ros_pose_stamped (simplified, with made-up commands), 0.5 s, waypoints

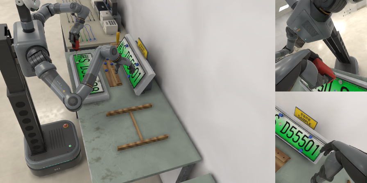R 560 -250 266, 1 9 -100, 100 1 1, 80, tips 17 -2 124, 28 95 125, 6 95 125, -17 95 121. L 329 171 271, -1 0 -100, 71 70 -1, 35, tips 18 -20 123, 26 -72 125, 6 -71 125, -14 -43 57. Base. Camera 129 -1348 1209, 33 65 -69, 92 -37 9
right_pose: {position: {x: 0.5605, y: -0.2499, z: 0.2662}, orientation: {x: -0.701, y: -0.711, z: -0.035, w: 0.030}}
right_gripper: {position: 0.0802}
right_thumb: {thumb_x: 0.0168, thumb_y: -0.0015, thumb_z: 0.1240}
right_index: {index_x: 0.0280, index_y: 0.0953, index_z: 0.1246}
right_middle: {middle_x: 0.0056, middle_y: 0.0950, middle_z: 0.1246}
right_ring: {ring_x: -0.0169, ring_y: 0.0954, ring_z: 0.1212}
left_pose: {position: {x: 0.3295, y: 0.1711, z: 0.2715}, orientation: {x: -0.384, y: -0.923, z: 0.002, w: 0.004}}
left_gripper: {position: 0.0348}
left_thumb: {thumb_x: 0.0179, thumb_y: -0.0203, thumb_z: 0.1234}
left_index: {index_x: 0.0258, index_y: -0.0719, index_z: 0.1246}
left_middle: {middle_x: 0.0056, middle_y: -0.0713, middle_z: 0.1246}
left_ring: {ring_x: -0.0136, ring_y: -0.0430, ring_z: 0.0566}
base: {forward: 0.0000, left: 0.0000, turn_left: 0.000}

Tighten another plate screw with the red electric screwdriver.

right_pose: {position: {x: 0.5599, y: -0.2503, z: 0.2655}, orientation: {x: -0.701, y: -0.711, z: -0.033, w: 0.033}}
right_gripper: {position: 0.0806}
right_thumb: {thumb_x: 0.0166, thumb_y: -0.0006, thumb_z: 0.1241}
right_index: {index_x: 0.0279, index_y: 0.0951, index_z: 0.1248}
right_middle: {middle_x: 0.0056, middle_y: 0.0951, middle_z: 0.1246}
right_ring: {ring_x: -0.0165, ring_y: 0.0953, ring_z: 0.1212}
left_pose: {position: {x: 0.3295, y: 0.1711, z: 0.2535}, orientation: {x: -0.384, y: -0.923, z: 0.002, w: 0.004}}
left_gripper: {position: 0.0189}
left_thumb: {thumb_x: 0.0259, thumb_y: -0.0733, thumb_z: 0.0952}
left_index: {index_x: 0.0238, index_y: -0.0431, index_z: 0.1147}
left_middle: {middle_x: 0.0056, middle_y: -0.0443, middle_z: 0.1119}
left_ring: {ring_x: -0.0135, ring_y: -0.0430, ring_z: 0.0567}
base: {forward: 0.0002, left: 0.0000, turn_left: 0.000}
